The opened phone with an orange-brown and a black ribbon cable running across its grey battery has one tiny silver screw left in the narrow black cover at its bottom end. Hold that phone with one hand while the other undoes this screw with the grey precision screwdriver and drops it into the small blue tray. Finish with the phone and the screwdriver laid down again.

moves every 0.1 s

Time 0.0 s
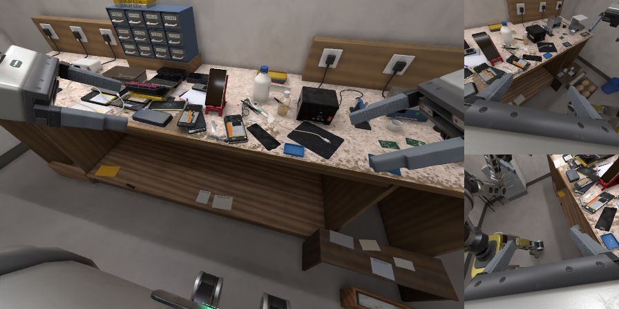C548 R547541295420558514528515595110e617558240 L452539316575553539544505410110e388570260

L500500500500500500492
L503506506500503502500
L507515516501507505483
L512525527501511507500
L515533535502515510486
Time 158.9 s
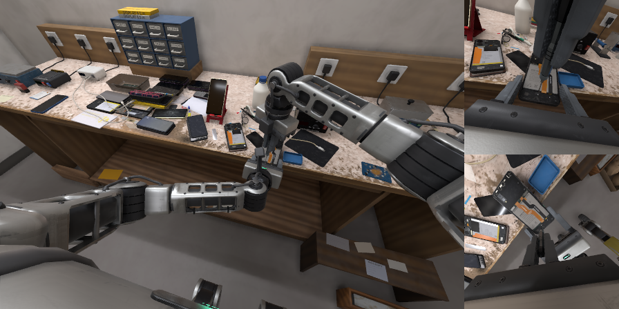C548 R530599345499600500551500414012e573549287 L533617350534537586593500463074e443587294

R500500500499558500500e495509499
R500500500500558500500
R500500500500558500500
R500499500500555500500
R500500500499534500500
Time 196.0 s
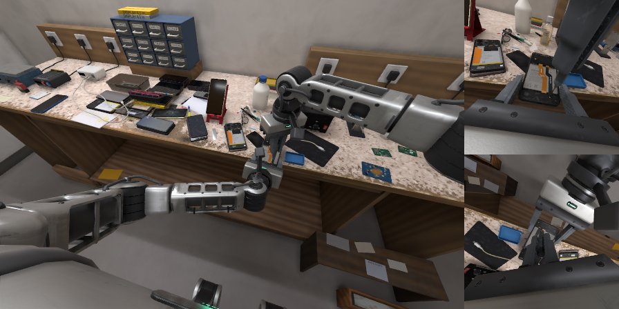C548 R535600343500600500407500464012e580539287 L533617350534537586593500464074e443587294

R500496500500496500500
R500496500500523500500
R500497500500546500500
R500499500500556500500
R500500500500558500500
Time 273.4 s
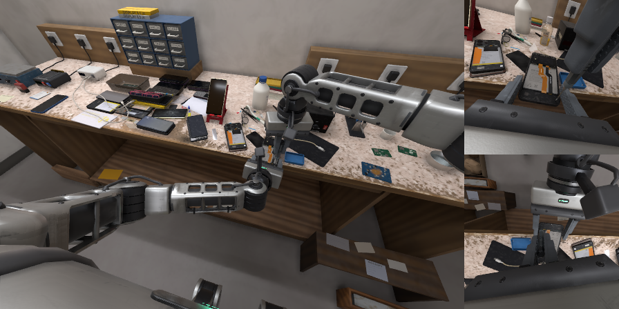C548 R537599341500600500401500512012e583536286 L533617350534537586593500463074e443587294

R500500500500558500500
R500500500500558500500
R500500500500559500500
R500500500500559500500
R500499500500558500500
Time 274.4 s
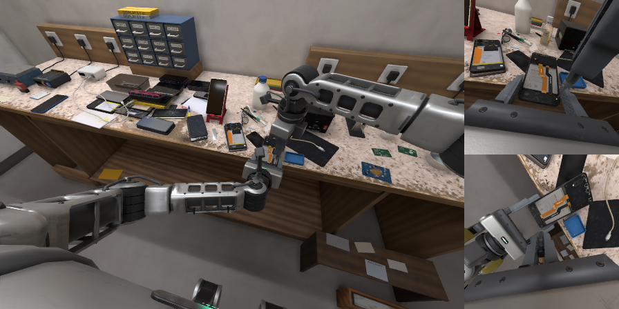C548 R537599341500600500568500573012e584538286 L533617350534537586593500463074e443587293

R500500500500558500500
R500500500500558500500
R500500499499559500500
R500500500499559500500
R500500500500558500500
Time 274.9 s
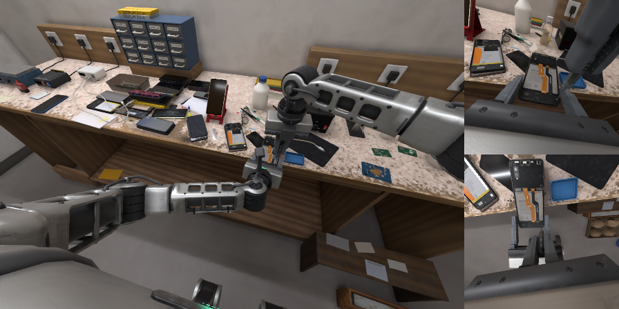C548 R537599341499600500596500473012e583539286 L533617350534537586593500463074e443587293

R499500500500558500500
R500500500500558500500
R500500500500558499500
R500500500499559500500
R499500500499559500500
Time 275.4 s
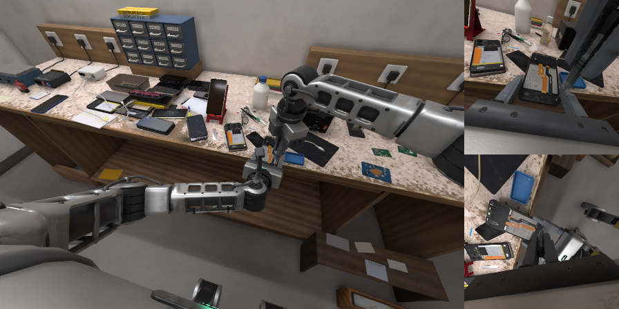C548 R537599341500600500520500402012e583541285 L533617350534537586593500463074e443587293

R500500500500558500500
R500499500500554500500
R501499500500534500500
R500500500500512500500
R500501500500502500500
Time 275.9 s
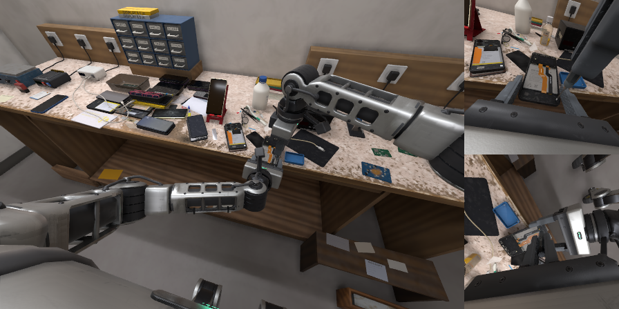C548 R537599341500600500448500414012e583542285 L533617350534537586593500463074e443587293

R500500500
hold
hold
R500495501
R501490502
R505486506
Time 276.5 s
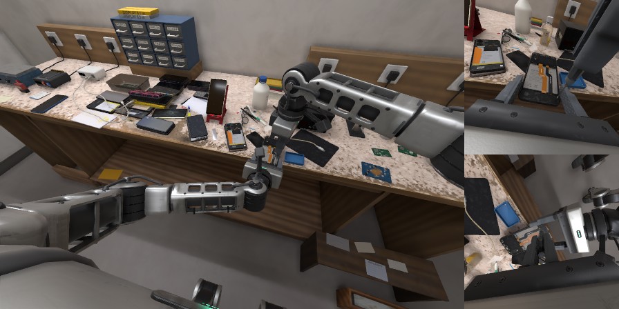C548 R537597341499600500448500414012e583541285 L533617350534537586593500463074e443587293

R511485511
R519490516
R525497518
R530504519
R532508518
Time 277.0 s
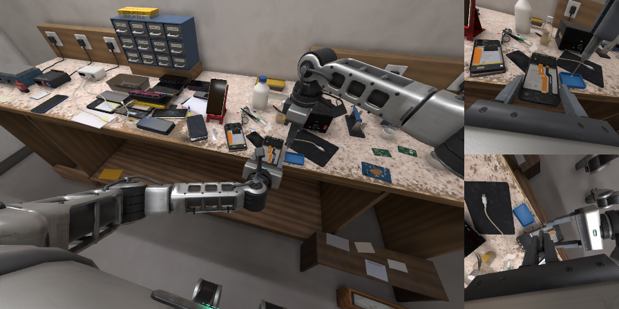C548 R548593350499600500448499414012e582538286 L533617350534537586593500463074e443587293

R532511516
R529513514
R520517510
R510519505
R503517502
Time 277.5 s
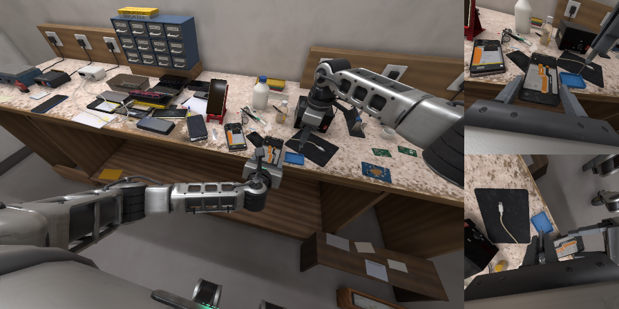C548 R561602356499600500448499414012e580541287 L533617350534537586593500463074e443587293

R501513501
R500509500
R500507499
R499505500
R499503501
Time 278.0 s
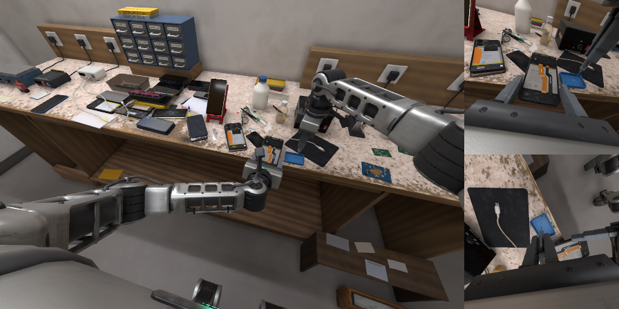C548 R561607356499600500448500414012e579543287 L533617350534537586593500463074e443587293

R498502501
R497503500
R496502501
R495502501
R496500501
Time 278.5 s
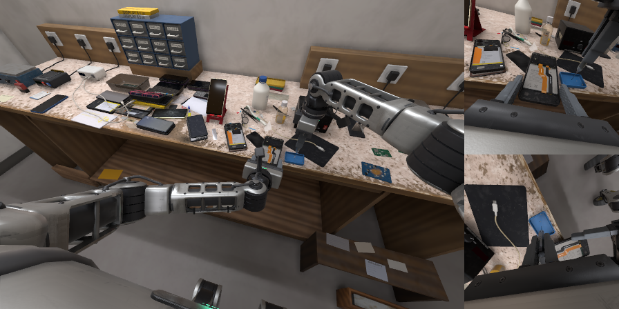C548 R559607357500600500448500414012e577543287 L533617350534537586593500463074e443587293

R496500501
R496499501
R497497501
R498492501
R499488501
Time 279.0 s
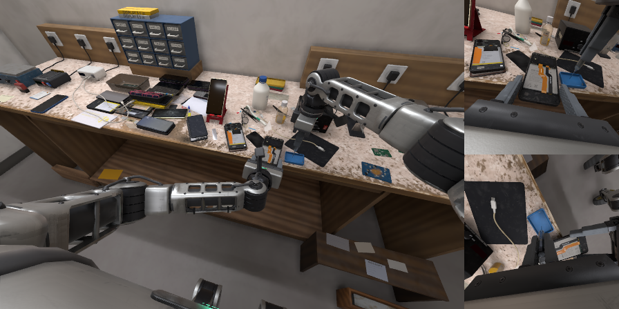C548 R557606357499600500448500414012e576543288 L533617350534537586593500463074e443587293

R500486500
R500487499
R500492500
hold
hold
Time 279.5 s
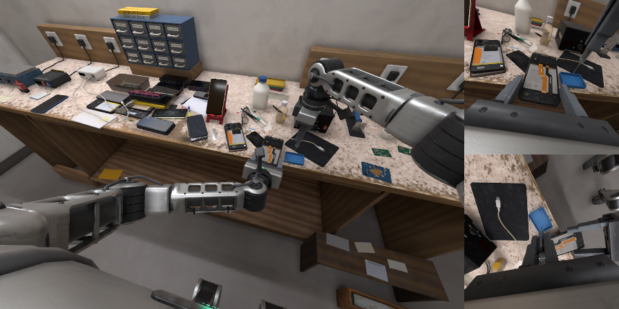C548 R557601357500600500448500414012e577540288 L533617350534537586593500463074e443587294

hold
hold
hold
hold
hold
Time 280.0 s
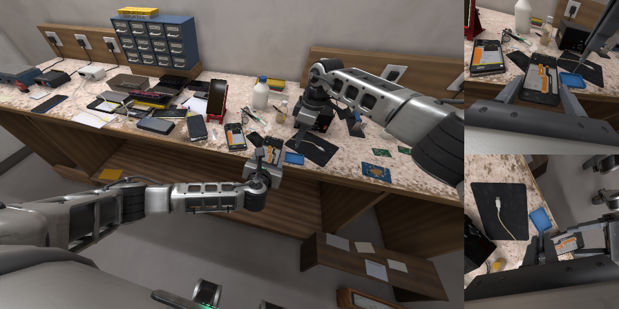C548 R557601357499600500448500414012e577540288 L533617350534537586593500463074e443587293

hold
hold
hold
hold
hold
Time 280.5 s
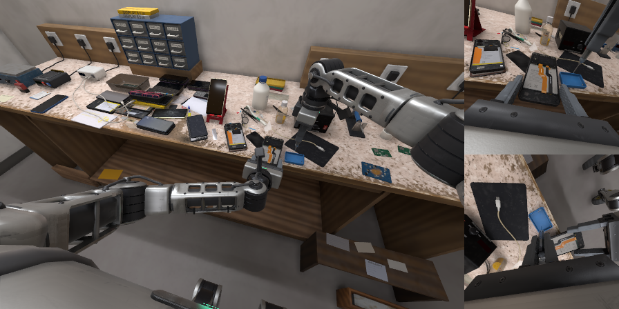C548 R557601357499600500448500414012e577540288 L533617350534537586593500463074e443587293

hold
hold
hold
hold
hold
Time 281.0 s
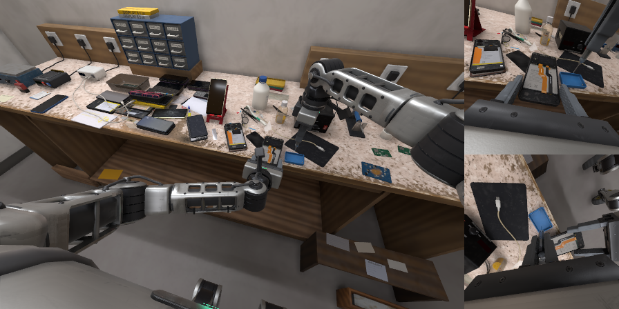C548 R557601357499600500448500414012e577540288 L533617350534537586593500463074e443587293

hold
hold
hold
hold
hold
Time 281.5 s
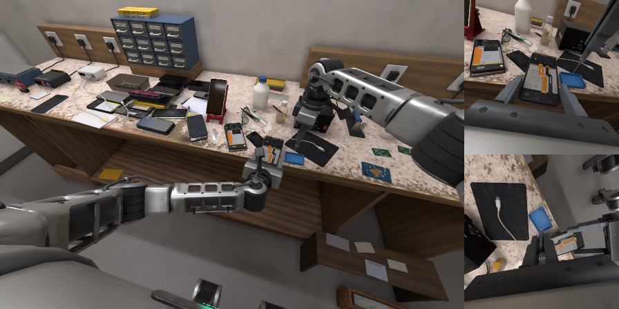C548 R557601357499600500448500414012e577540288 L533617350534537586593500463074e443587293

hold
hold
R503501501503493497500 L490497499500499500500
R506502502507485495500 L478494499500498500500
R509503503510478493500 L466493501500498499500
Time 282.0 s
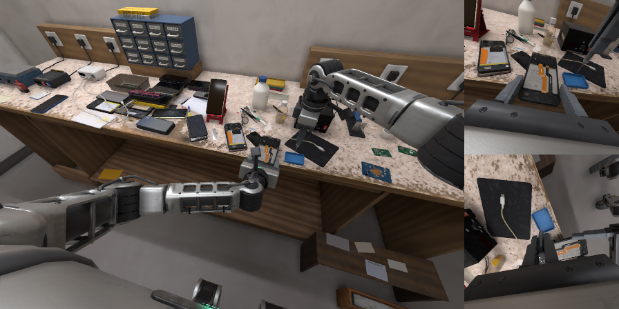C548 R558601358503600505458506409012e580540287 L528616350533537587594500465074e439587293

R510503503511474491500 L459493503501497499500
R511503504512472490500 L454494509501496500500
R511503504513472490500 L451496515500495500500
R510503504513472490500 L450498521500495500500
R509503504513471490500 L450499523500495500500
